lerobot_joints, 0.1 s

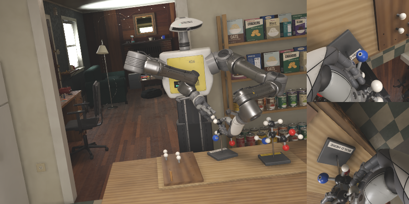R joints 99 23 -95 130 -149 61 138, 432 132 204, 84 51 -21, -42 34 -84, 13, tips 16 35 134, 26 65 135, 7 64 134, -11 47 60. L joints 55 49 -52 82 127 -107 75, 512 181 184, -87 -49 6, 2 9 100, 12, tips 16 -36 134, 25 -65 136, 7 -65 135, -11 -43 71. Torso joints 816. Base. Camera 2174 164 648, -97 -18 -19, -16 98 -12
{"right_j1.pos": 99.1, "right_j2.pos": 22.7, "right_j3.pos": -94.5, "right_j4.pos": 130.0, "right_j5.pos": -148.7, "right_j6.pos": 61.0, "right_j7.pos": 137.8, "right_grip.pos": 12, "right_thumb_x.pos": 16.1, "right_thumb_y.pos": 35.5, "right_thumb_z.pos": 134.1, "right_index_x.pos": 25.7, "right_index_y.pos": 64.7, "right_index_z.pos": 135.3, "right_middle_x.pos": 6.6, "right_middle_y.pos": 63.9, "right_middle_z.pos": 134.2, "right_ring_x.pos": -11.5, "right_ring_y.pos": 46.9, "right_ring_z.pos": 60.2, "left_j1.pos": 55.4, "left_j2.pos": 48.5, "left_j3.pos": -51.7, "left_j4.pos": 82.1, "left_j5.pos": 126.8, "left_j6.pos": -106.5, "left_j7.pos": 75.4, "left_grip.pos": 12, "left_thumb_x.pos": 16.2, "left_thumb_y.pos": -36.3, "left_thumb_z.pos": 134.3, "left_index_x.pos": 25.2, "left_index_y.pos": -64.7, "left_index_z.pos": 135.6, "left_middle_x.pos": 6.8, "left_middle_y.pos": -65.1, "left_middle_z.pos": 135.5, "left_ring_x.pos": -10.9, "left_ring_y.pos": -43.4, "left_ring_z.pos": 71.2, "t1.pos": 815.6, "forward.pos": 0.0, "left.pos": 0.0, "turn_left.pos": 0.0}

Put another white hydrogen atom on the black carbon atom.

{"right_j1.pos": 99.0, "right_j2.pos": 22.9, "right_j3.pos": -94.9, "right_j4.pos": 129.5, "right_j5.pos": -149.3, "right_j6.pos": 60.2, "right_j7.pos": 137.4, "right_grip.pos": 0, "right_thumb_x.pos": 16.0, "right_thumb_y.pos": 49.7, "right_thumb_z.pos": 129.6, "right_index_x.pos": 23.9, "right_index_y.pos": 55.5, "right_index_z.pos": 132.3, "right_middle_x.pos": 6.4, "right_middle_y.pos": 58.8, "right_middle_z.pos": 131.7, "right_ring_x.pos": -11.5, "right_ring_y.pos": 47.0, "right_ring_z.pos": 60.2, "left_j1.pos": 56.5, "left_j2.pos": 49.4, "left_j3.pos": -53.9, "left_j4.pos": 82.7, "left_j5.pos": 128.1, "left_j6.pos": -105.1, "left_j7.pos": 74.9, "left_grip.pos": 12, "left_thumb_x.pos": 15.9, "left_thumb_y.pos": -35.9, "left_thumb_z.pos": 134.8, "left_index_x.pos": 25.2, "left_index_y.pos": -64.6, "left_index_z.pos": 135.6, "left_middle_x.pos": 6.8, "left_middle_y.pos": -65.3, "left_middle_z.pos": 135.5, "left_ring_x.pos": -10.9, "left_ring_y.pos": -43.2, "left_ring_z.pos": 71.8, "t1.pos": 815.4, "forward.pos": -0.1, "left.pos": 0.2, "turn_left.pos": 0.0}
